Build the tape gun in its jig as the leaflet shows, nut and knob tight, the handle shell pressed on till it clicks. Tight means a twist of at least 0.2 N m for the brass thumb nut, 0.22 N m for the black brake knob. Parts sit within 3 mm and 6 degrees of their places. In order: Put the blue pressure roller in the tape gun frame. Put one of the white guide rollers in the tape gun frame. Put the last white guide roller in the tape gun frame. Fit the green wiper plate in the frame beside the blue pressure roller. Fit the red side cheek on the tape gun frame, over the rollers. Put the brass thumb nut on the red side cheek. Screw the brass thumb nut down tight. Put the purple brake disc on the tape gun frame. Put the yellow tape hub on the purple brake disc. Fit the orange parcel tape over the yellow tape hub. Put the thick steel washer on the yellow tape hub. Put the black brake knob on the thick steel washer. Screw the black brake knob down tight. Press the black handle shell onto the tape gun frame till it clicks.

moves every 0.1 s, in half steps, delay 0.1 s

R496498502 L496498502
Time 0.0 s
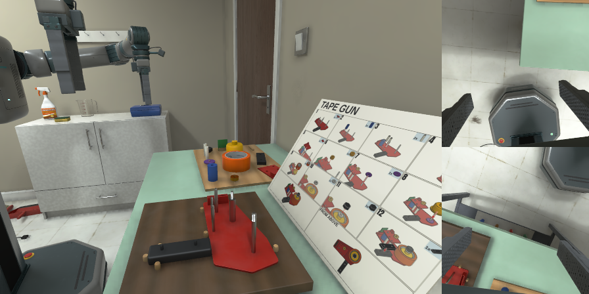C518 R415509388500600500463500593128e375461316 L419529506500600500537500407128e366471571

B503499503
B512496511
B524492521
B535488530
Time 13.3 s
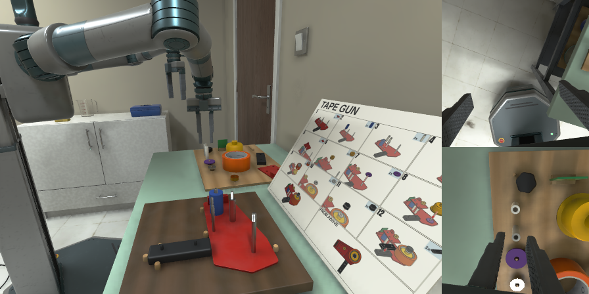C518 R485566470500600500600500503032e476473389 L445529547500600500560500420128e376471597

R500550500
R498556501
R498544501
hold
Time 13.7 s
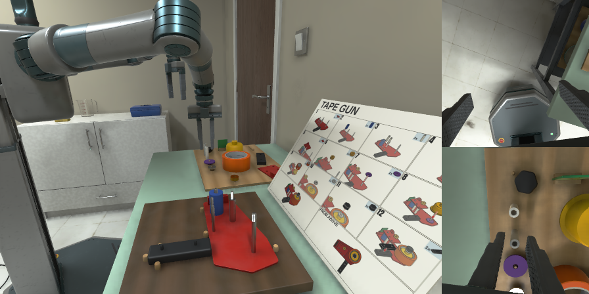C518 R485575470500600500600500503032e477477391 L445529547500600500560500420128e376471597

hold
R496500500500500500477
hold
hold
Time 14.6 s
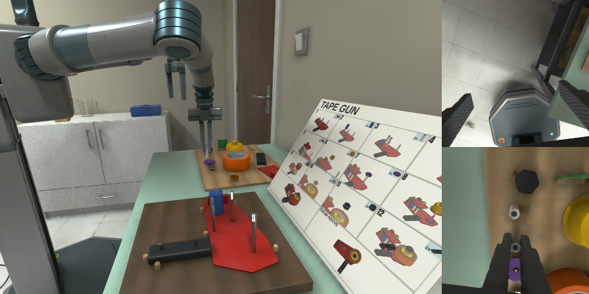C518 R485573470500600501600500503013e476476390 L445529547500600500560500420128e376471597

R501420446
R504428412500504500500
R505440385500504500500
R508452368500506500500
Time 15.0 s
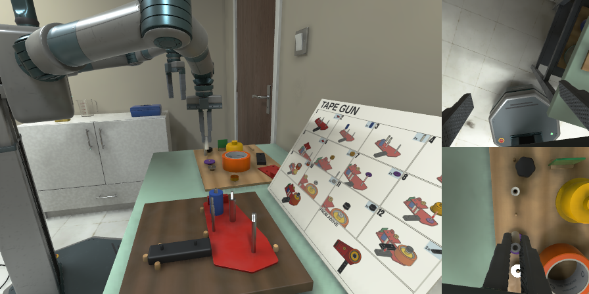C518 R486561458500600501600500501013e470473376 L445529547500600500560500420128e377471597

R508462359
R509468356498506501500
R506472355
R506478355498504501500
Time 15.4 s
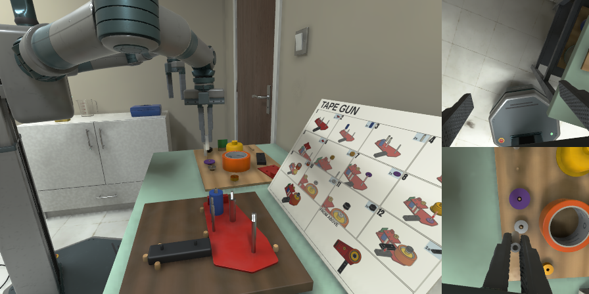C518 R488555435500600502600500498013e457479355 L445529547500600500560500420128e376471597

R508480354497504499500
R510484353497506499500
R509486352
R509488352498506501500e415556439
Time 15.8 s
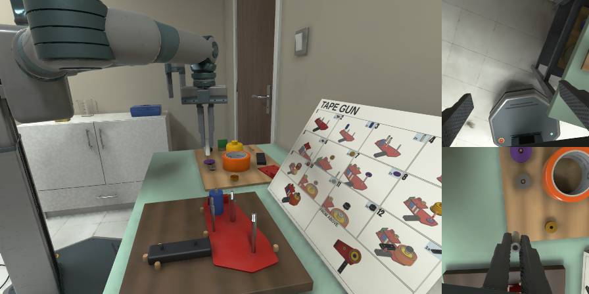C518 R490553411500600501600500496013e442487340 L445529547500600500560500420128e376471597

R509490352e419554446
R508492354498506501500e422552453
R507496353e428544461
R507498353497506499500e433540468
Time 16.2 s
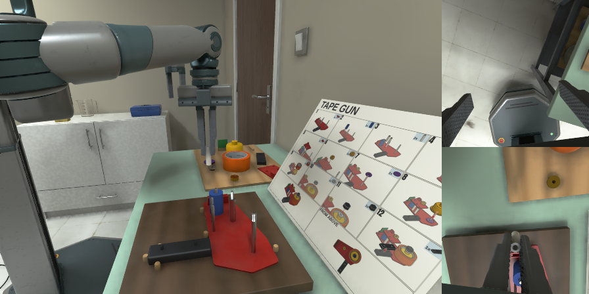C518 R492552387500600501600501493013e428496331 L445529547500600500560500420128e376471597

R510500353e438534472
R509504365497504499500e447520477
R507508381497504499500e460500481
R505510413
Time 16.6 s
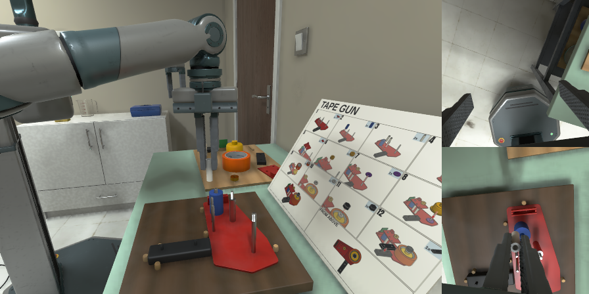C518 R493552365500600501600500491013e418500327 L445528547500600500560500420128e376471597

R504510443
hold
hold
R498498496
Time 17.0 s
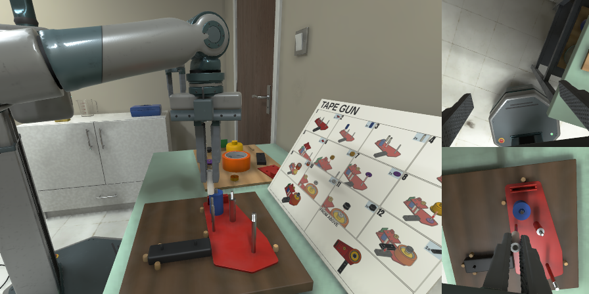C518 R494554358500600500599500490013e416500325 L445529547500600500560500420128e376471597

hold
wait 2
R498502501
R499508503
R499514503
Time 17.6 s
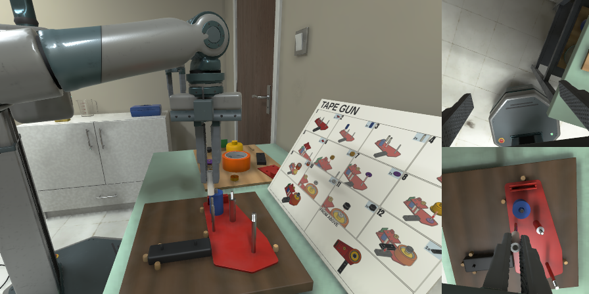C518 R494554357500600500599500490013e416500325 L445529547500600500560500420128e376471597

R498518501
R498530501
R497546499
R496560502
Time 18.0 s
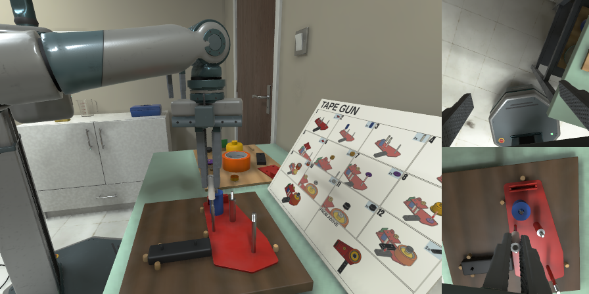C518 R495559358500600500599500490013e416500325 L445529547500600500560500420128e376471597

R496568502e501508502
R496560502
R497546499500500500500
R497526499
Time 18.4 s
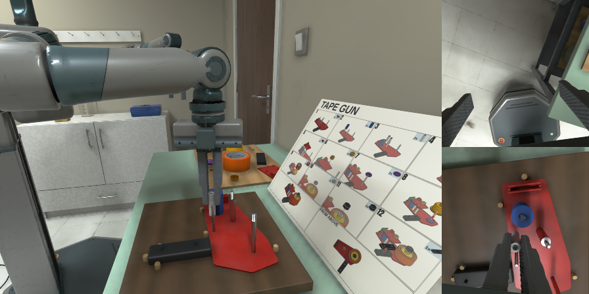C518 R494569358500600500599500490013e415501325 L445529547500600500560500420128e376471597

hold
hold
hold
R498498501500500500510
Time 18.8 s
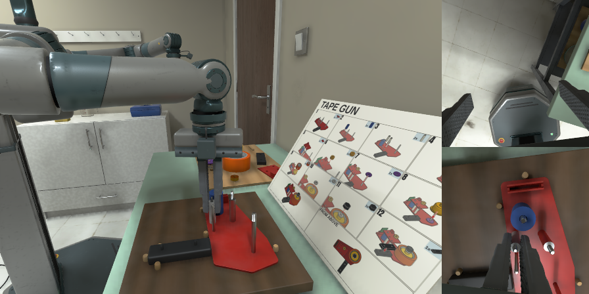C518 R494572357500600500599500490013e415500325 L445529547500600500560500420128e376471597

hold
hold
hold
R496494500
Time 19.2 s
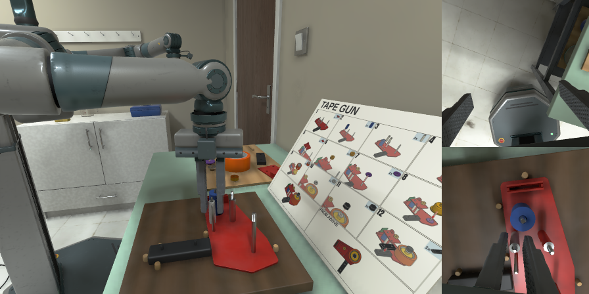C518 R495572358500600500599500490023e416500325 L445529547500600500560500420128e376471597

R496480502
R498462501
R498440501
R497428504e508498503
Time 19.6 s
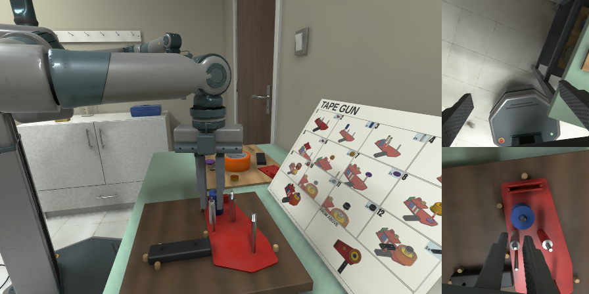C518 R495567358500600500599500490023e415500325 L445529547500600500560500420128e376471597

R494432520
R493446545
R491462582500502500500
R487474612
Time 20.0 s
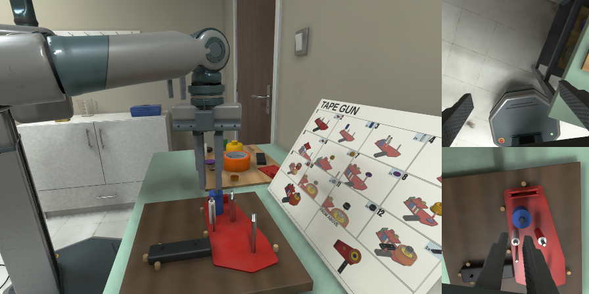C518 R494558364500600500599500490023e418499326 L445529547500600500560500420128e376471597

R484482629e556478524
R483488637e563478530
R482494639
R485496640502502499509
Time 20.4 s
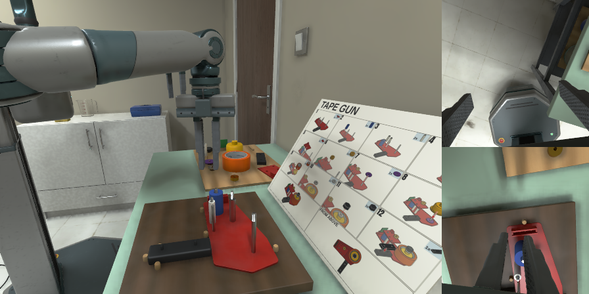C518 R492556385500600500599500489023e427495330 L445529547500600500560500420128e376471597

R483498641
R483500641
R483500641
R483502641503502501500
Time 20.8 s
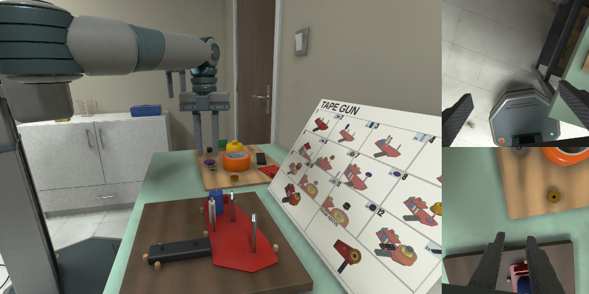C518 R490556408500600500599500488032e441488339 L445529547500600500560500420128e376471597

R483504641
R483506641
R483506641500502500500e592452604
R483508641
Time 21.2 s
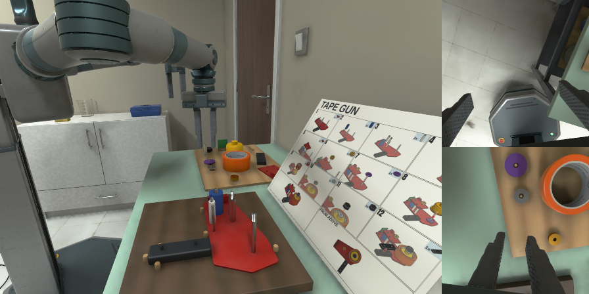C518 R488557431500600500599500487032e456481353 L445529547500600500560500420128e376471597

R483508641
R483510641502502499500
R482512639
R484514638
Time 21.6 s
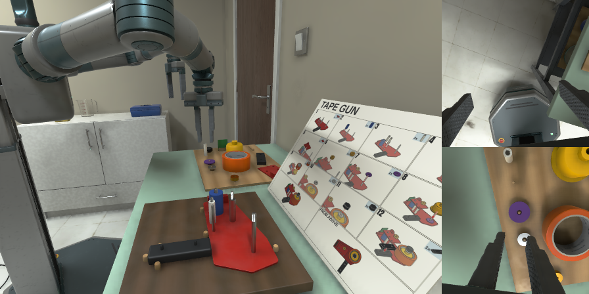C518 R486559454500600499599500486032e469474373 L445529547500600500560500420128e376471597

R483520637
R485524631e550494631
R486526609502502499500e537494615
R490524580e525502585
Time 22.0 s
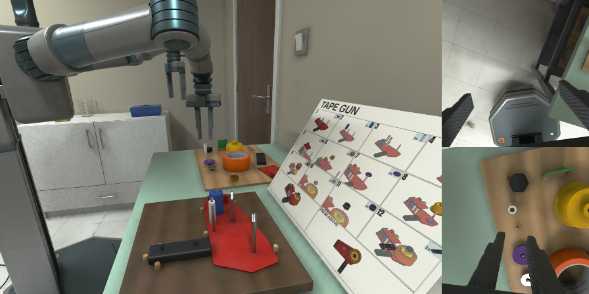C518 R484563475500600500599500486032e477472394 L445529547500600500560500420128e376471597

R491518546
hold
hold
hold
